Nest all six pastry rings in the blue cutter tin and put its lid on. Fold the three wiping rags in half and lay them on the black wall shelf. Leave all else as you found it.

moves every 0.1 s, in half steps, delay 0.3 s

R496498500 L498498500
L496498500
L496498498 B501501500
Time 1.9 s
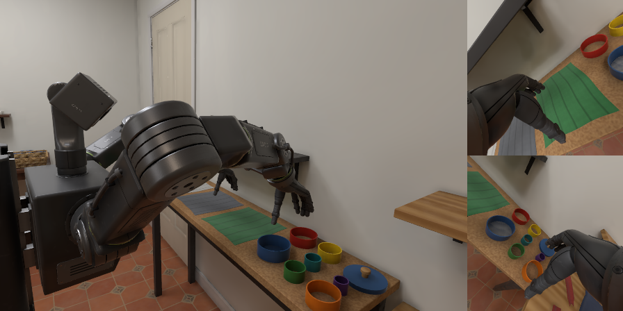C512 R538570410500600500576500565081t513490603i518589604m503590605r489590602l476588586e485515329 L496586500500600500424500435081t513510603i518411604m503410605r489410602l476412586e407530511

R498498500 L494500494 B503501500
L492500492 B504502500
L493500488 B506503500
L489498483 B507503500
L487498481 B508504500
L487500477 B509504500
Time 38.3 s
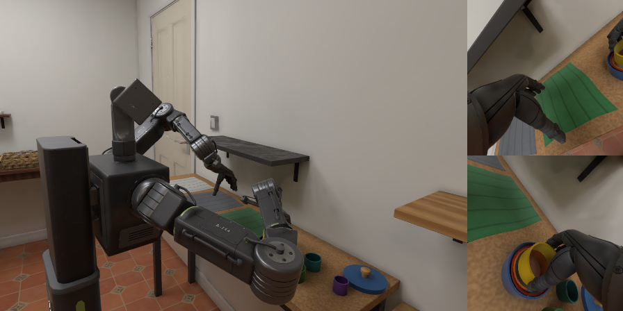C512 R538610461500600500557500582071t512498605i518582605m504583605r490578602l477579590e525579367 L496586499500600500424500435081t513510603i518411604m503410605r489410602l476412586e429520538

R498514500t501507501i499497501
R498508500
hold
hold
hold
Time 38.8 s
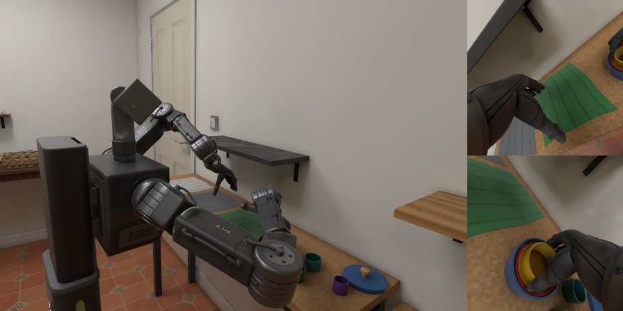C512 R538615461500600500557500582072t512498605i518582605m504583605r490578602l477579590e524580367 L496586499500600500424500435081t513510603i518411604m503410605r489410602l476412586e429520538

Rt500503500i500498500m500499500
Rt499500500i501500500m501500500r500500501
Rt500499500i500501500m500501500r500501500l500501500
Rt500498500i500502500m500502500r500502500l500502500
Rt500498500i499503500m500503500r500503499l500503499
Rt500497500i500503500m500503500r500504500l500503499
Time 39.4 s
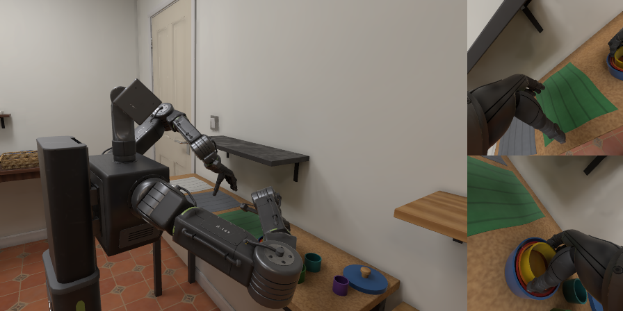C512 R539615461500600500557500582074t512497605i518583605m504583605r490579603l477579590e524580367 L496586499500600500424500435081t513510603i518411604m503410605r489410602l476412586e429520538

Rt500497500r500507500l500505498
Rt500497499r500506500l500504498
R496500500t500496499m500501500
hold
hold
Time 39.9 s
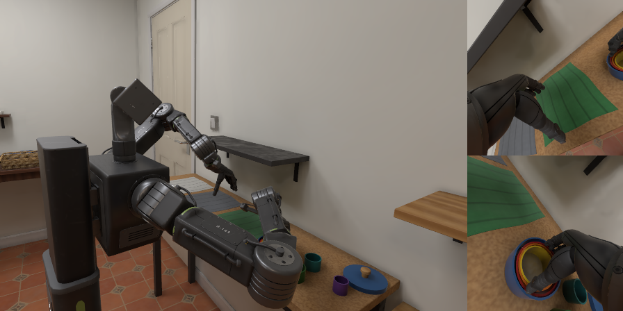C512 R539615461500600500557500582079t512495605i518587605m504586605r490586602l477584588e524580367 L496586499500600500424500435081t513510603i518411604m503410605r489410602l476412586e429520538

Rt501496499
Rt501495499
hold
R496496500t501498499i500498500m500498499r500498500
R496488500t500503501m500499500
R498478500t500509502i499496501m500498500r500498500
R500468496t499500500i499500500
R503466490500496500500t500498499
R507472476500486500500i500501500
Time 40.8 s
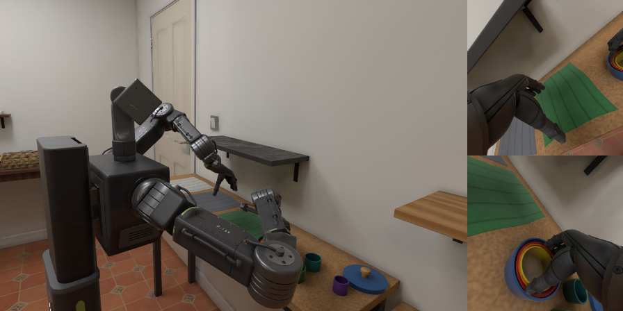C512 R538614461500600500557500582077t513495605i518584605m504586605r490586602l477585587e524580367 L496586499500600500424500435081t513510603i518411604m503410605r489410602l476412586e429520538

R514484461500476500500
R521492447500468500500
R523496441500466500500
R525498437500464500500
R525498437500464500500
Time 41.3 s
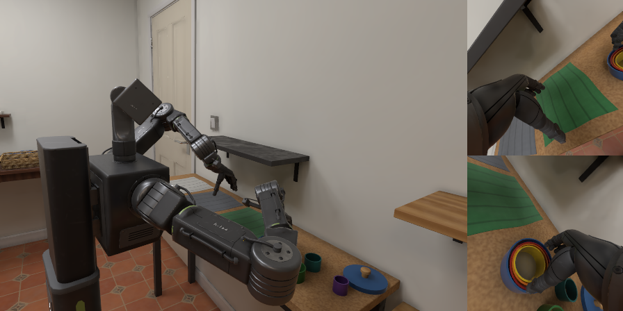C512 R540609458500600500552500586077t512495604i517585606m504585605r490585602l477585587e523575363 L496586499500600500424500435081t513510603i518411604m503410605r489410602l476412586e429520538

R525498439500464500500
R525498443500466500500
R523502447500472498500
R520506453500478498500
R516514457500486500500
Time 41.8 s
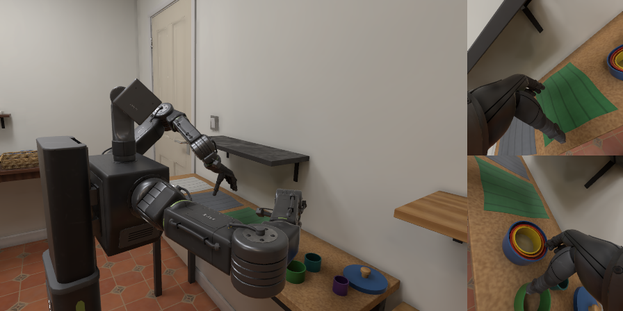C512 R545609445500600500527500596077t512495604i517585606m504585605r490585602l477585587e514563353 L496586499500600500424500435081t513510603i518411604m503410605r489410602l476412586e429520538

R514522463500492500500
R507528472
R505530482
R500530492
R498526496
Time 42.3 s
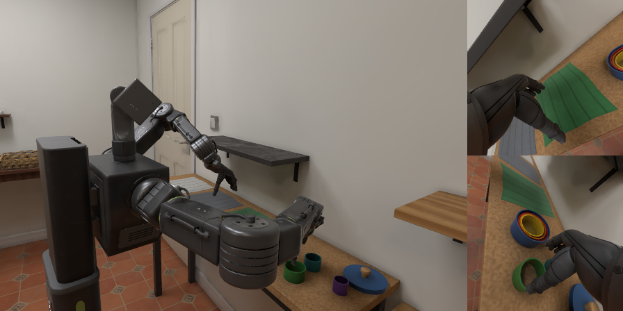C512 R550611435500600501512499599077t512495604i517585606m504585605r490585602l477585587e510557349 L496586499500600500424500435081t513510603i518411604m503410605r489410602l476412586e429520538

R498522500
R498518500
R498516500
R496514500
R496510500
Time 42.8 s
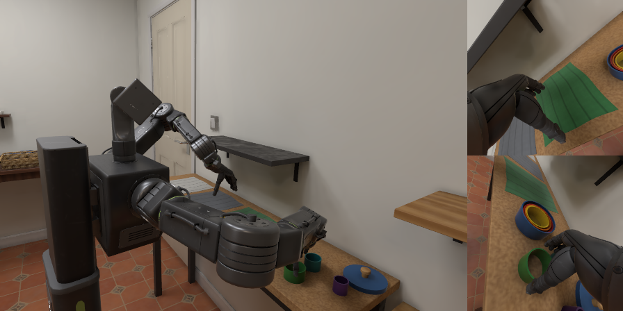C512 R551618432500600500512500599077t512495604i517585606m504585605r490585602l477585587e510557349 L496586499500600500424500435081t513510603i518411604m503410605r489410602l476412586e429520538

hold
hold
hold
Rt500504500m500497500r500497500l500499501
Rt500509500i500495500m500492500r500491500l500494503
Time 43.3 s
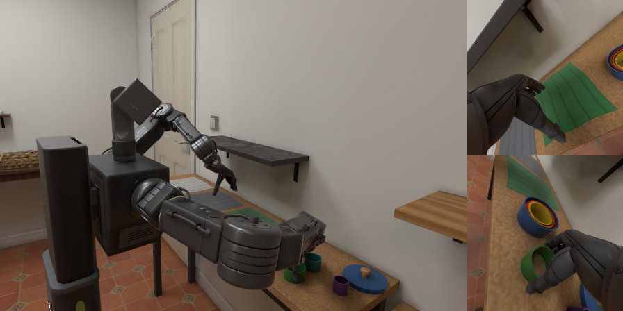C512 R551621432500600500512500599077t512495604i517585606m504585605r490585602l477585587e510558349 L496586499500600500424500435081t513510603i518411604m503410605r489410602l476412586e429520538

Rt500506500i500491500m500489500r500489500l500491504
Rt500505500i500491499m500495500r500495500l500496502
Rt500504500i500494499m500495500r500496500l500496502
Rt500506500i500504500m499500500
Rt500510501i500502501m500499500
hold
Rt500508500i500497500m500495499r500498500l500498500
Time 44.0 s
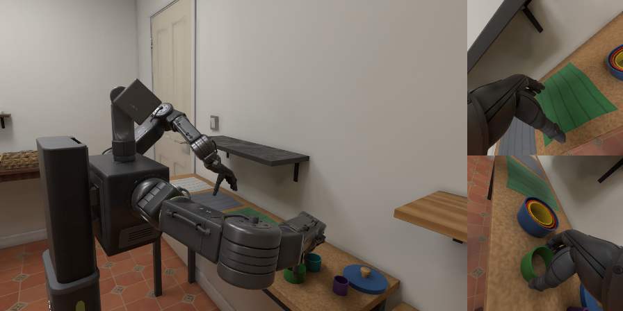C512 R551621432500600500512500599061t513502604i517575605m504576605r490576602l477578591e510558349 L496586499500600500424500435081t513510603i518411604m503410605r489410602l476412586e429520538

Rm500493500
Rr500499500
hold
hold
R498490500
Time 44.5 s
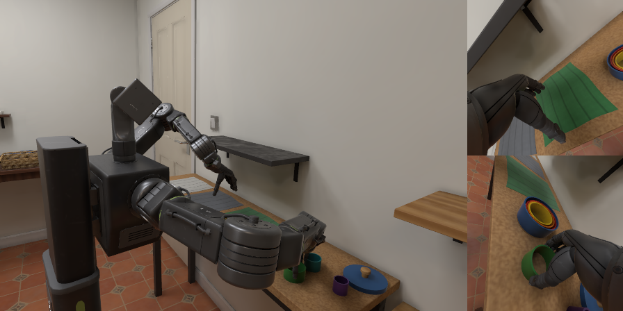C512 R551621432500600500512500599059t513505605i517577606m503577605r490572602l477574592e510558349 L496586499500600500424500435081t513510603i518411604m503410605r489410602l476412586e429520538

R498480500
R498466500
R496456502
R496444504
R493436510
R485442525500502500500
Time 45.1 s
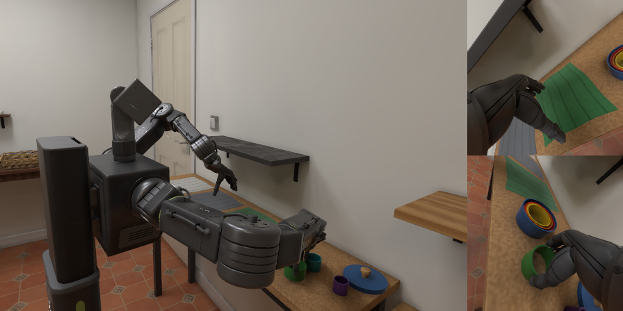C512 R551617432500600500512500599059t513505605i517577606m503577606r490573602l477574591e510557349 L496586499500600500424500435081t513510603i518411604m503410605r489410602l476412586e429520538

R476454545500506500500
R469472560500516500500
R467488566500522500500
R467498564500526500500
R469500562500526500500
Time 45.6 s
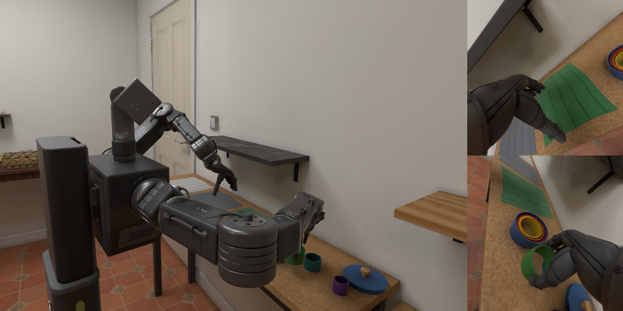C512 R548606437500600500514500599059t513505605i517577606m503577606r490573602l477574591e511559350 L496586499500600500424500435081t513510603i518411604m503410605r489410602l476412586e429520538

R471500557502526500500t498507500m501495499
R473500551502522500500
R476500543502518498500
R480502537500514498500
R482502531
